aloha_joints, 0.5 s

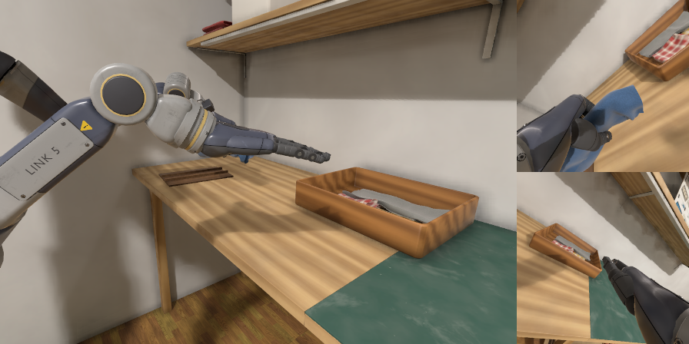R joints 28 8 -7 120 7 -68 -5, 492 -331 924, 37 -9 -92, 89 -23 38, 28, tips 55 104 74, 27 144 97, 4 150 107, -17 145 98, -40 123 85. L joints 10 50 -49 76 3 -77 40, 651 87 902, 17 9 -98, -98 -6 -18, 6, tips 15 -35 125, 21 -57 126, 4 -56 125, -13 -51 122, -28 -53 110. Torso joints 553. Base. Camera 244 -660 1070, 55 79 -27, 82 -57 1
[0.180, 0.878, -0.850, 1.324, 0.052, -1.337, 0.704, 0.06, 0.015, -0.035, 0.125, 0.021, -0.057, 0.126, 0.004, -0.056, 0.125, -0.013, -0.051, 0.122, -0.028, -0.053, 0.110, 0.487, 0.135, -0.120, 2.097, 0.116, -1.195, -0.085, 0.29, 0.055, 0.104, 0.074, 0.027, 0.144, 0.097, 0.004, 0.150, 0.107, -0.017, 0.145, 0.098, -0.040, 0.123, 0.085, 0.553, 0.000, 0.000, 0.000]

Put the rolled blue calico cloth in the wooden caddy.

[0.179, 0.879, -0.850, 1.324, 0.052, -1.338, 0.703, 0.00, 0.015, -0.039, 0.124, 0.020, -0.055, 0.126, 0.004, -0.055, 0.125, -0.013, -0.050, 0.122, -0.027, -0.053, 0.110, 0.487, 0.135, -0.120, 2.097, 0.116, -1.196, -0.085, 0.29, 0.056, 0.104, 0.074, 0.027, 0.144, 0.097, 0.004, 0.153, 0.102, -0.017, 0.145, 0.098, -0.040, 0.124, 0.085, 0.553, 0.014, -0.014, -0.014]
